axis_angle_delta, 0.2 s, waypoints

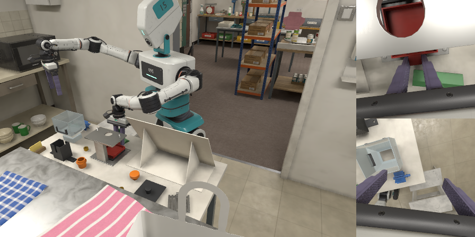R 570 -380 278, 0 0 -100, 0 -100 0, 128. L 397 8 23, 12 5 -99, 39 -92 0, 27. Base. Camera 889 1083 810, -57 -66 -48, -76 66 0

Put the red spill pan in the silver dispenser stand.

right position: 0.0 0.0 0.0
left position: 0.5 0.3 -0.1; rotation: 0.60 0.73 0.31 0.2; gripper: 0.1
base: 0.0 0.0 0.0
